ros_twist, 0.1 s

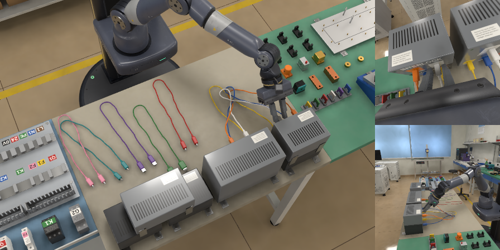R 733 271 127, 64 -2 -77, -1 -100 1, 25. Base. Camera 1267 -398 1503, -42 24 -88, 46 89 2

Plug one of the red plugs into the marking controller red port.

twist: {linear: {x: -0.049, y: -0.002, z: 0.037}, angular: {x: 0.00, y: 0.00, z: 0.00}}
gripper: {position: 0.025}
cmd_vel: {linear: {x: 0.000, y: 0.000}, angular: {z: 0.00}}
